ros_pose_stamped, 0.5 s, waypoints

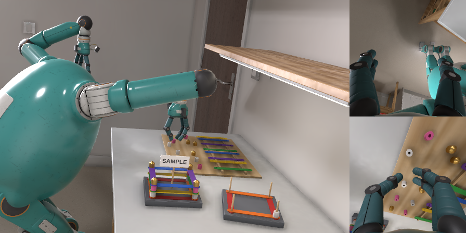R 466 -142 65, 0 1 -100, 100 -2 0, 20, tips 0 -19 145, 12 18 147, -12 18 146. L 264 390 236, 0 -1 -100, 0 -100 1, 126, tips 0 75 145, 12 -74 147, -12 -74 147. Base. Camera -433 -1338 537, 58 78 -25, 82 -57 11
right_pose: {position: {x: 0.4657, y: -0.1424, z: 0.0649}, orientation: {x: -0.713, y: -0.701, z: -0.003, w: 0.001}}
right_gripper: {position: 0.0200}
right_thumb: {thumb_x: 0.0000, thumb_y: -0.0189, thumb_z: 0.1454}
right_index: {index_x: 0.0115, index_y: 0.0184, index_z: 0.1468}
right_middle: {middle_x: -0.0115, middle_y: 0.0181, middle_z: 0.1464}
left_pose: {position: {x: 0.2644, y: 0.3900, z: 0.2357}, orientation: {x: 1.000, y: -0.001, z: -0.002, w: 0.005}}
left_gripper: {position: 0.1261}
left_thumb: {thumb_x: 0.0000, thumb_y: 0.0751, thumb_z: 0.1454}
left_index: {index_x: 0.0115, index_y: -0.0740, index_z: 0.1466}
left_middle: {middle_x: -0.0115, middle_y: -0.0740, middle_z: 0.1466}
base: {forward: 0.0000, left: 0.0000, turn_left: 0.000}

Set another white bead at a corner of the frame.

right_pose: {position: {x: 0.4701, y: -0.1007, z: 0.0606}, orientation: {x: -0.713, y: -0.701, z: -0.001, w: 0.001}}
right_gripper: {position: 0.0201}
right_thumb: {thumb_x: 0.0000, thumb_y: -0.0186, thumb_z: 0.1456}
right_index: {index_x: 0.0115, index_y: 0.0184, index_z: 0.1469}
right_middle: {middle_x: -0.0115, middle_y: 0.0185, middle_z: 0.1468}
left_pose: {position: {x: 0.2645, y: 0.3900, z: 0.2359}, orientation: {x: 1.000, y: -0.001, z: -0.001, w: 0.005}}
